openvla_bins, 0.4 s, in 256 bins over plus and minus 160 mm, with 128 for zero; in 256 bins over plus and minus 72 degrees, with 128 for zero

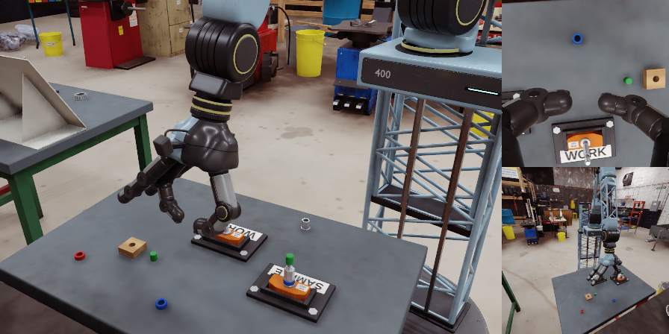R -100 92 701, -22 94 25, -79 -32 52, 26, tips 0 -26 157, 30 120 161, 0 24 160, -30 124 158. Camera 1353, -2 -89 -46

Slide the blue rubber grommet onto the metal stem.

104 173 103 150 116 108 44 128 128 128 128 128 128 128 128 128 128 128 128
